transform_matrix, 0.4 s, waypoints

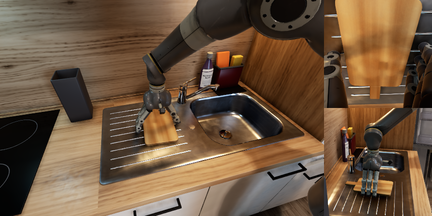R 598 386 915, 0 1 -100, 9 100 1, 152, tips 0 -93 176, 30 91 178, 0 91 178, -30 88 181. Camera 83 497 1416, 76 -19 -62, -25 -97 -1
matrix: -0.996 0.087 -0.001 0.598 0.087 0.996 0.011 0.386 0.002 0.011 -1.000 0.915; gripper: 0.152; thumb: 0.000 -0.093 0.176; index: 0.030 0.091 0.178; middle: 0.000 0.091 0.178; ring: -0.030 0.088 0.181

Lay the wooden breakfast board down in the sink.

matrix: -0.996 0.086 0.001 0.598 0.086 0.996 0.013 0.385 0.001 0.013 -1.000 0.908; thumb: 0.000 -0.092 0.176; ring: -0.030 0.092 0.177
